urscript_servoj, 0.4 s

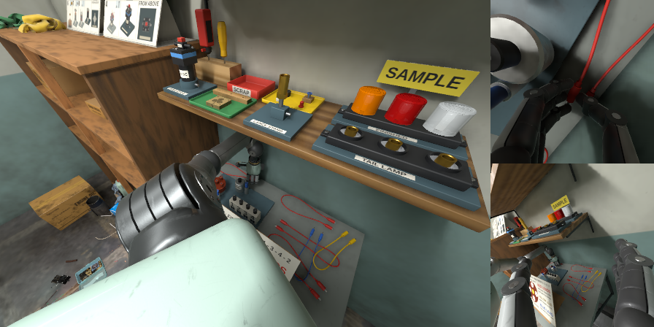R joints -16 51 51 142 -53 29 -166, 408 -221 555, 51 86 -7, 80 -50 -34, 126, tips 0 -75 145, 23 74 147, 0 74 147, -23 74 147. L joints 22 52 -3 51 -78 -44 -73, 450 637 44, 1 8 -100, 60 80 7, 11, tips 0 14 144, 23 -7 146, 0 -15 147, -23 -7 145. Torso joints 920. Base. Head 61 43. Camera 94 74 792, 35 64 -68, 88 -48 0
servoj([-0.2765, 0.8842, 0.8978, 2.4808, -0.9337, 0.5103, -2.8908]) # right
rq_move(0) # right
set_thumb([0.000, -0.075, 0.145]) # right
set_index([0.023, 0.074, 0.147]) # right
set_middle([0.000, 0.074, 0.147]) # right
set_ring([-0.023, 0.074, 0.147]) # right
servoj([0.3859, 0.9029, -0.0571, 0.8849, -1.3609, -0.7719, -1.2733]) # left
rq_move(232) # left
set_thumb([0.000, 0.014, 0.144]) # left
set_index([0.023, -0.007, 0.146]) # left
set_middle([0.000, -0.015, 0.147]) # left
set_ring([-0.023, -0.007, 0.145]) # left
set_torso([0.920])
set_base([0.000, 0.000, 0.0000])
set_head([1.0672, 0.7516])

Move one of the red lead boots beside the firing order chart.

servoj([-0.2738, 0.8867, 0.9005, 2.4812, -0.9336, 0.5115, -2.8850]) # right
servoj([0.2402, 0.9026, -0.0018, 1.1288, -1.3180, -0.8072, -1.1877]) # left
rq_move(255) # left
set_thumb([0.000, 0.005, 0.141]) # left
set_index([0.023, -0.001, 0.143]) # left
set_middle([0.000, -0.006, 0.143]) # left
set_ring([-0.023, -0.007, 0.146]) # left
set_torso([0.918])
set_base([0.000, 0.000, -0.0002])
set_head([1.0649, 0.7514])
